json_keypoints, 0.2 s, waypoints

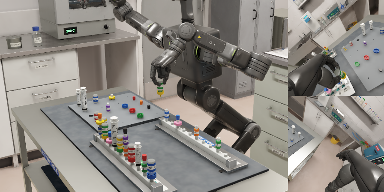R 369 -395 1273, 0 0 -100, 100 0 0, 96, tips 15 -12 123, 21 106 124, 4 106 125, -13 107 122, -28 104 102. L 417 336 1043, 2 -3 -100, -100 3 -2, 14, tips 14 -31 124, 24 -62 125, 5 -59 125, -10 -43 56, -22 -42 51. Base. Camera 1241 1654 1534, -46 -82 -33, -87 50 -2
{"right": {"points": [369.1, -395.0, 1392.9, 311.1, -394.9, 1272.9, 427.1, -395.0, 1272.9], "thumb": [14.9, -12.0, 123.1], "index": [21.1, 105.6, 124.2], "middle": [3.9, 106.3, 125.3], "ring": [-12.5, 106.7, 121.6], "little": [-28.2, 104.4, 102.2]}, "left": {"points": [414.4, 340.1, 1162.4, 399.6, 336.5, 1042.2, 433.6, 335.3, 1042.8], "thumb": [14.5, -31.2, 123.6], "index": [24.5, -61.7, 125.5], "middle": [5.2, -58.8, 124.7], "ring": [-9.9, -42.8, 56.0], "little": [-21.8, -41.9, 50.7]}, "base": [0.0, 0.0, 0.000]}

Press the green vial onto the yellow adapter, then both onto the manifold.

{"right": {"points": [369.2, -394.9, 1392.8, 311.1, -394.8, 1272.9, 427.1, -394.8, 1272.8]}, "left": {"points": [419.2, 395.7, 1155.8, 411.9, 392.5, 1035.6, 432.0, 391.7, 1036.1], "thumb": [17.9, -57.5, 113.6], "index": [21.8, -48.0, 120.8], "middle": [5.5, -47.2, 118.1], "ring": [-10.0, -43.1, 56.0], "little": [-21.4, -41.9, 50.6]}}
